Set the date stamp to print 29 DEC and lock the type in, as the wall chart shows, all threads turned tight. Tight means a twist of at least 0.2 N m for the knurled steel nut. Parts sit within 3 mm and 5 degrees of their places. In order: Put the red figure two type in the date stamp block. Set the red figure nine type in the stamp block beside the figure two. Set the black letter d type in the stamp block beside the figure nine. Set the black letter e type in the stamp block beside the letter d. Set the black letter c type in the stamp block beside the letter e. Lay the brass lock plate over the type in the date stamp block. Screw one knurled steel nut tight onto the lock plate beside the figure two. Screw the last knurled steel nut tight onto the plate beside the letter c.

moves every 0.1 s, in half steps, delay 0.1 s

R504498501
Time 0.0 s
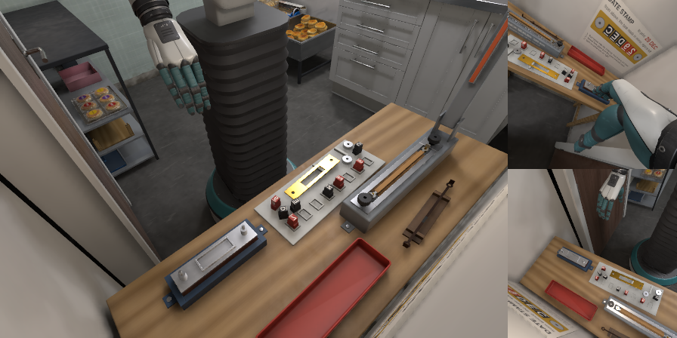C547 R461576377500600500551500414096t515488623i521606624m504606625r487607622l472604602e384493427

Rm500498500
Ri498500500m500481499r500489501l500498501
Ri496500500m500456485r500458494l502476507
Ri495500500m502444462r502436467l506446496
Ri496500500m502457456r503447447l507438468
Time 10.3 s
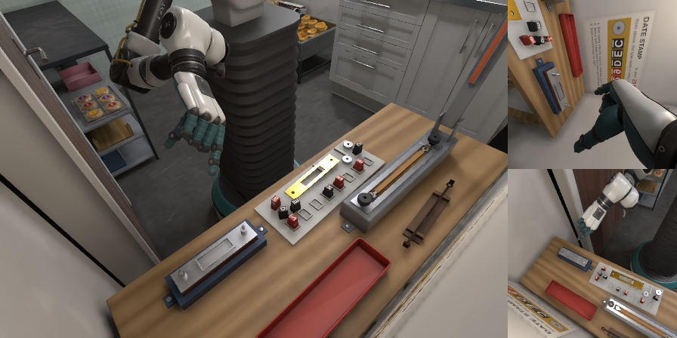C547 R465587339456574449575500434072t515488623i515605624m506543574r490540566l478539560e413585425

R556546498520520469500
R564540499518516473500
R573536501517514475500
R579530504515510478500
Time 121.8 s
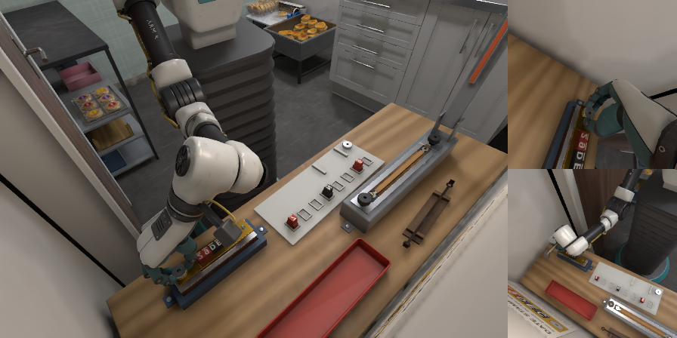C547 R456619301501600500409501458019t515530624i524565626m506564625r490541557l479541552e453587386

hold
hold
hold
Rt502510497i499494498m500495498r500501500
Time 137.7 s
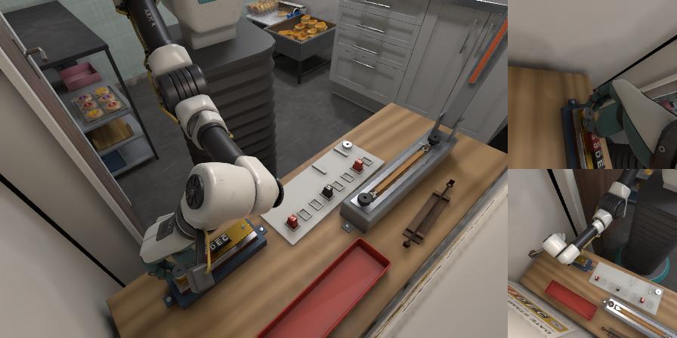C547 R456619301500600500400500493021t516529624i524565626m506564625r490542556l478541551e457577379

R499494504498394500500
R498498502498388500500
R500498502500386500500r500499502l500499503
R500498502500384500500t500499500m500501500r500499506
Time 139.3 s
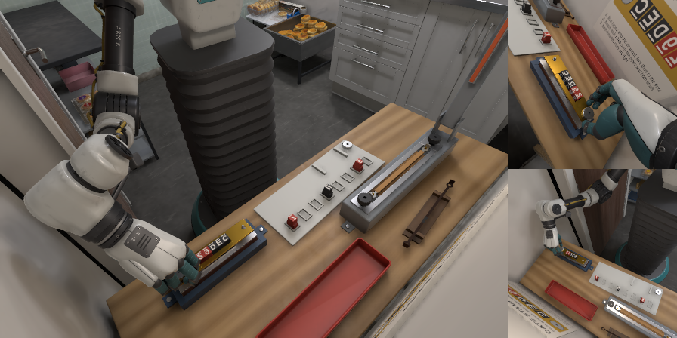C547 R456619300500600500593500463030t515524624i523570626m507569625r490540566l479539560e414589382

hold
hold
Rt500505500i500494500m500496500
hold
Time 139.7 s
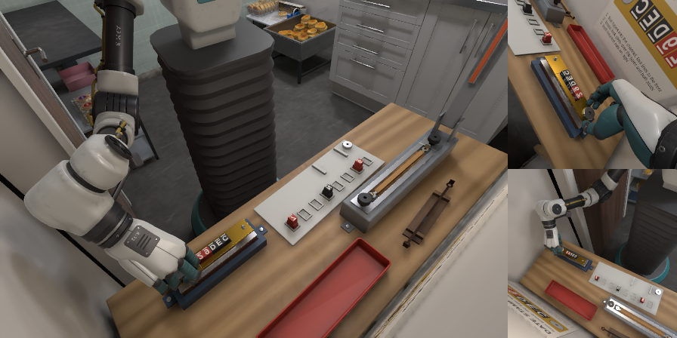C547 R456619300500600500593500463030t515524624i523570626m507569625r490541566l479539560e414589382

Ri500494500m500495500
Ri500499500m500495500
Rt500499500m500495500
Rt500505499i500496499m500499499l500500499
Rt500510497i499493498m499498498r500500498l500500498
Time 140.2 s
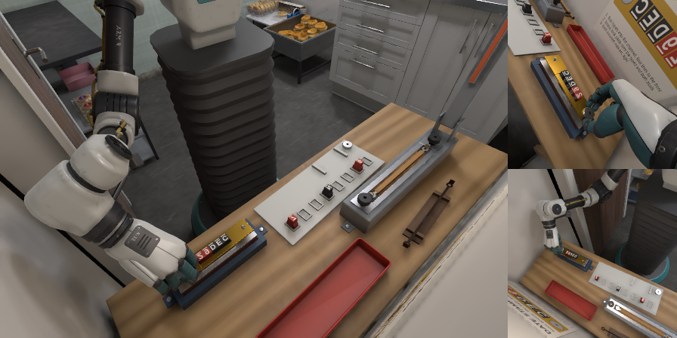C547 R456619300500600500593500463023t515527625i524565626m507564626r490540566l479539560e414589382

Rt501512497m499498498r500500497l501500497
R501496504500510500500m500496498
R501496504500548500500i499493498m500496499r500500497l501501497
R501496504500588502500r500500497
R501496504500610500500l501500498
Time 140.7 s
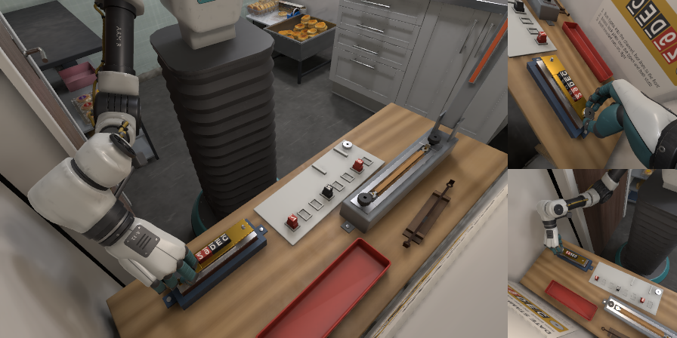C547 R456619300500600500588500452020t515529624i524564626m506564624r490540563l479539557e414591384

R501496504500614500500t502511497m500495498r500500497l500500498
R501496504500612500500t502512497i499492498l500500498
R501496504500612502500t503513497i499491498m500494498r499501497l500500498
R501496504500614502500l500501498
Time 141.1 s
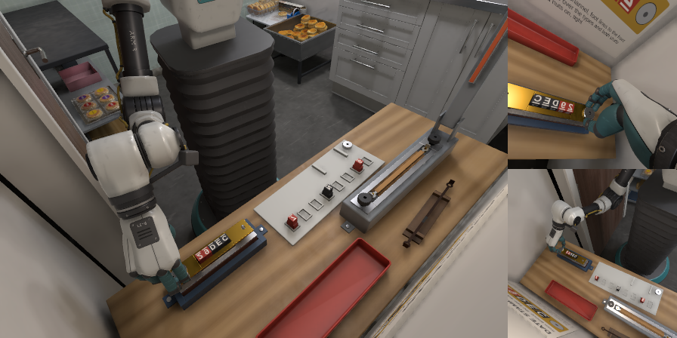C547 R456619301501600501529500404020t514530624i524564626m506564625r491540559l479540554e425599394

R503496504500614502500i498491497
R503496504500614502500r500501498
R503496504501614504500
R503496504502614502500t503513496r500501499l500501499
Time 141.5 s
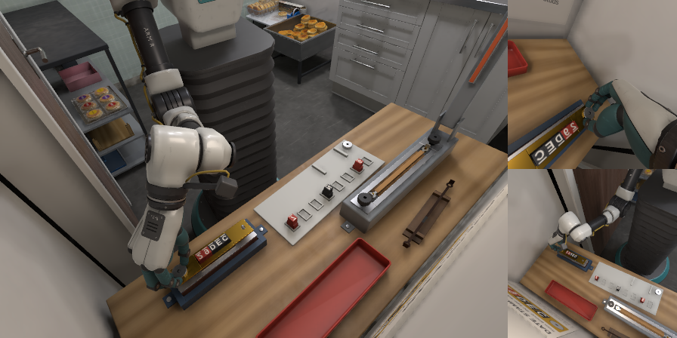C547 R456619301501600500451501413019t515530624i524564626m506564625r490541557l479541552e444597395

R503496504502612502500
R501496504500606502500
R501494504500598502500
R501494506500568500500
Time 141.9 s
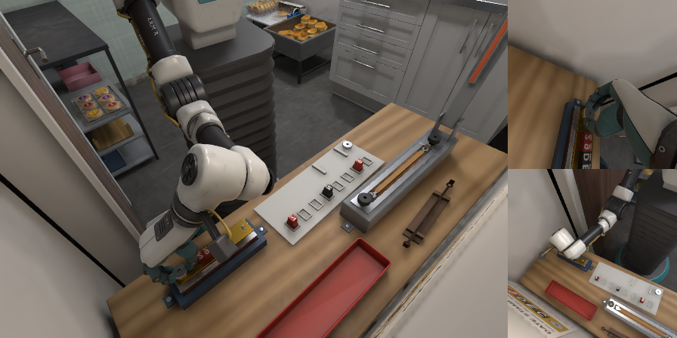C547 R456619301500600500404500473019t514530624i524564625m506564625r490542556l478542551e455583383

R499494506500534500500
Rt507513497r500501500
hold
hold
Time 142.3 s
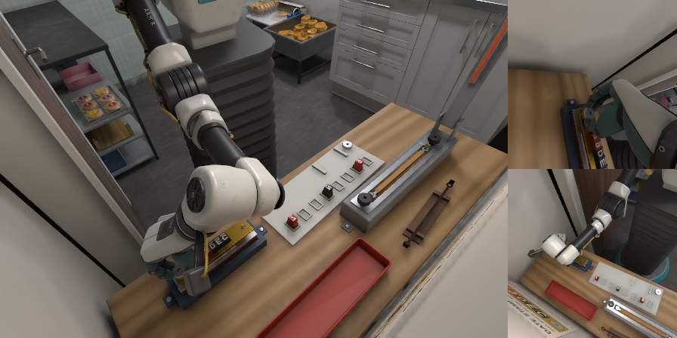C547 R456619301500600500400500503019t512530624i524563625m507565625r490542556l478542551e458575377

R503496504t505509498i499494499m500496499
R504496501500492500500t501502500i500499500m500499500
R505496503500462498500t500498500i500501500m500502500
R503494504500428498500t499496500i499503500m500504500
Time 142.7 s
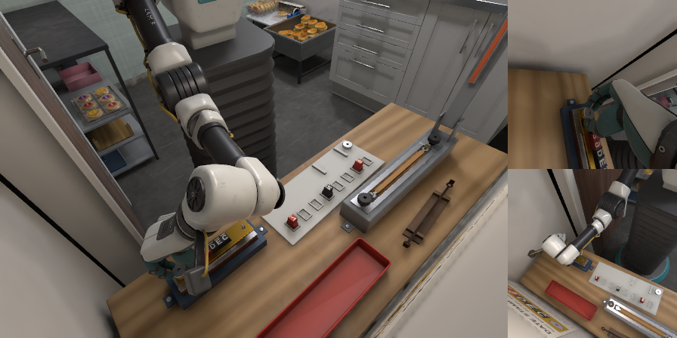C547 R456619301500600500400500501020t513530624i525564626m507565625r490543556l478542551e458575377

R499494506500406500500t499495499i499504499m500505499
R499494504498400500500m500504500
R498498502498398500500t500498500m500501500
R498498502498398500500i500501500
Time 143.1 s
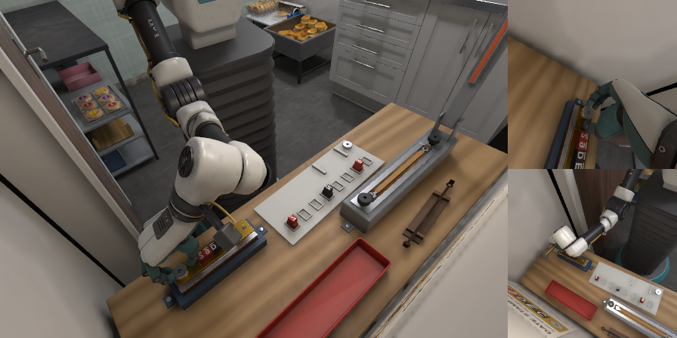C547 R456618301500600501416501446029t512525624i524568625m507570625r490543556l478542551e452589389

R498498502500396500500t501500500r500498503l500499503
R498496502500396500500t502500500r500499503
R498496502498396500500r500498507l501498506
R498496502498398500500r500500504
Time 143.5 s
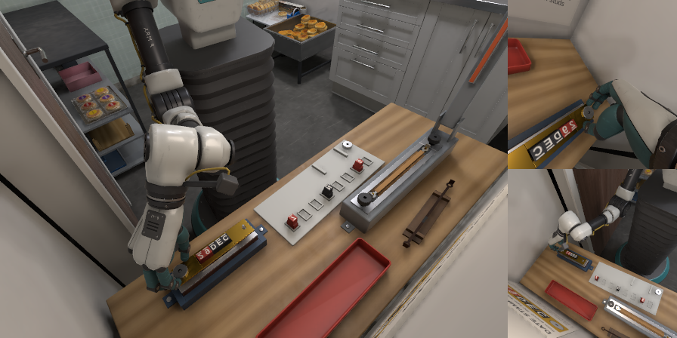C547 R456619301500600501473501404030t513524624i524569625m507569625r490541558l478541553e440598396

R498496502500398500500l500500503
R500496500502396500500m500501500r500500502l500500502
R500498500502396498500t501500500l500500502
R500498500502398498500r500500502l501499502
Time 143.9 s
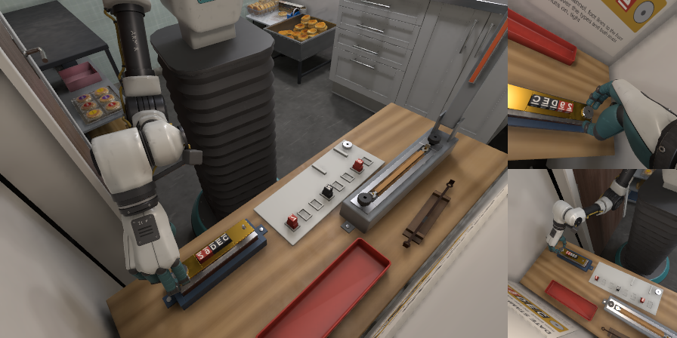C547 R455618301499600500543500410030t514524624i524569625m507569625r490541563l478540557e423598393

R498498502497420494500r500500502
R498498502495448491500
R499498504497474492500r500499501
hold
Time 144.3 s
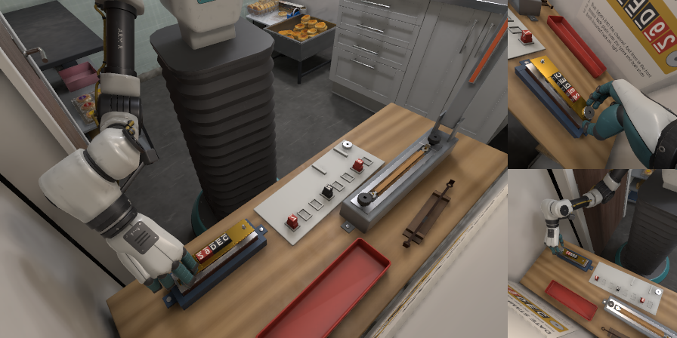C547 R455619301502600498585497447031t515524624i524569625m507570625r490541565l479539559e412592386

hold
hold
R500498500t500504500i500496500m500495500
hold
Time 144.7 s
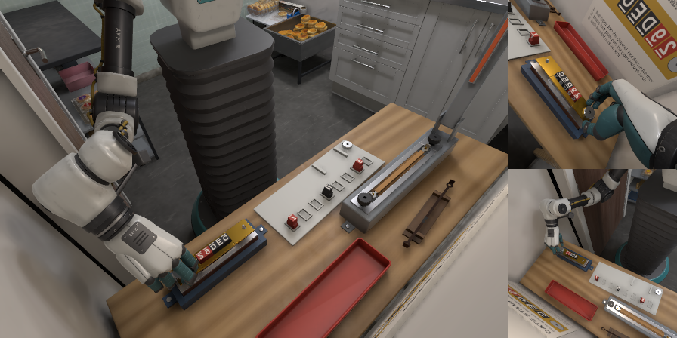C547 R455619301504600498587496451030t515524624i524569625m507570625r490540566l479539559e411592386

R500498502i500495500m500495500
Rt500503500i499501500m500495500
Rt500503501m499500500
Rm500501500
Rt500502500i500497500m500497499
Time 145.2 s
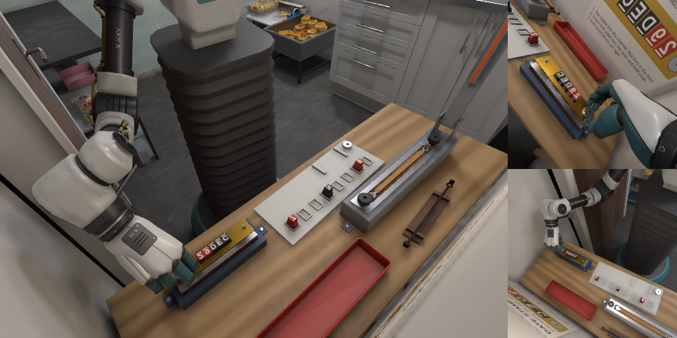C547 R455619301504600498587496451023t515529625i524568625m506566626r490540566l479539559e411592386

Rt501515495i499490498m500489496r500500498l500500499
Rt502525490i498485496m499484494r500500497l500500497
Rl501500497
Rt503526490i498486496m499485494r500500497
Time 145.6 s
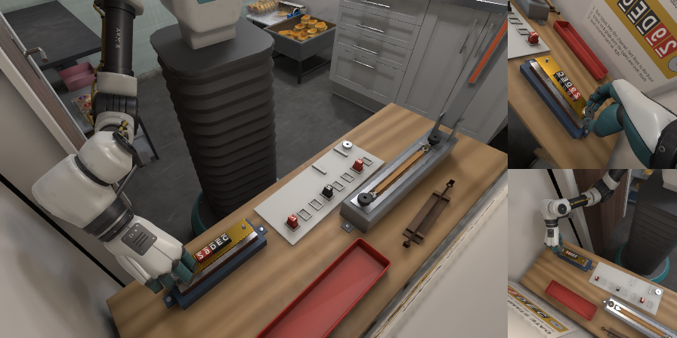C547 R455619301504600498587496450020t515530624i524566625m506564625r490540564l479539558e411592386

Rr500500497l501501497
hold
Rt503527489r500500497
Rr500500497l500500498
hold
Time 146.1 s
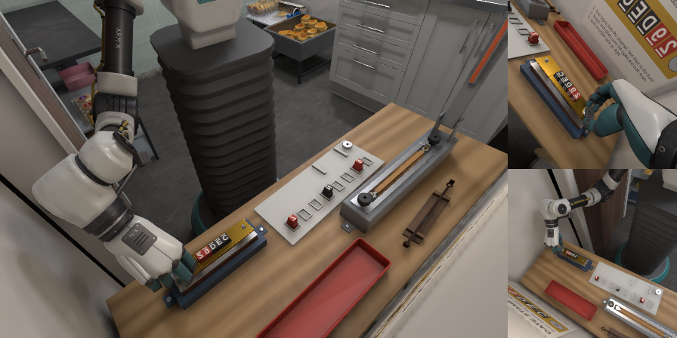C547 R455619301503600498587496450019t515530625i524565625m506563625r490540560l479540554e411592386

R500496502500508500500
R500496502500520500500m500487495r499501498l500501498
R501496504498526498500
R501496504498528498500
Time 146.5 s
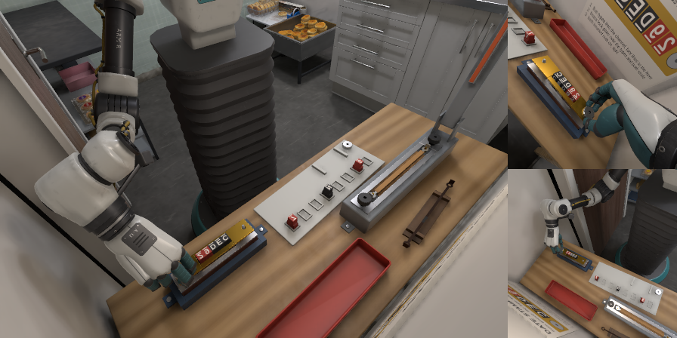C547 R455619300503600498584496445019t514530624i524566625m506563625r490540558l479540552e412593387

R501496506500528500500r500502499l500501499
R501496504500526500500
R501496504500518500500t507526489i498486495m499485493
Rt508529487i497484494m499483492r500501500
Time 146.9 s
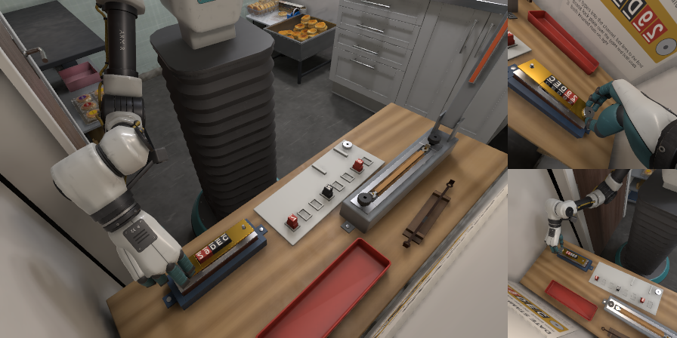C547 R455619301503600497572496430017t511532623i524565625m507564626r490542556l478541551e413596390

Rt510532485i497482493m499481491
Rt510534484i497481493m499481491
hold
R501496504500504500500t510534484
R501496504500512500500
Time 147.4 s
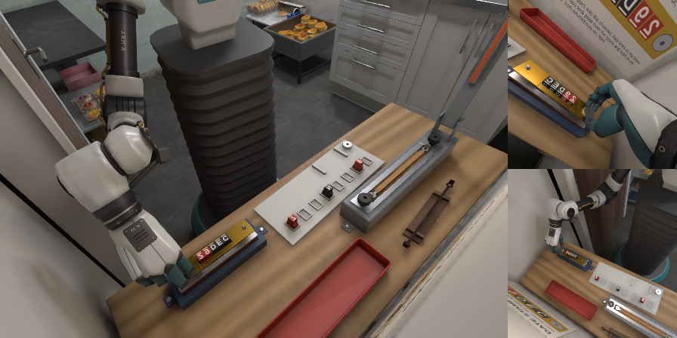C547 R455619301503600497569495428016t512533623i525565625m507563625r490543556l478541551e413596391

R501496504500514500500
Rt512534484
R503496504500504502500
hold
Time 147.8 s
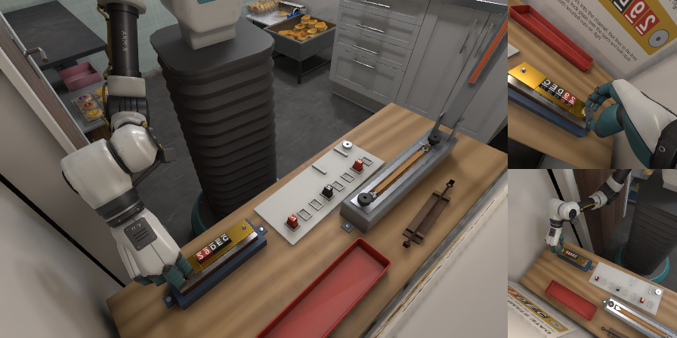C547 R455619301503600496564495423016t511533623i526564625m507563625r490543556l478541551e414597392

hold
R501496504500508500500t514534483i495481493m498480491
R501496504500514500500
R501496504500512500500
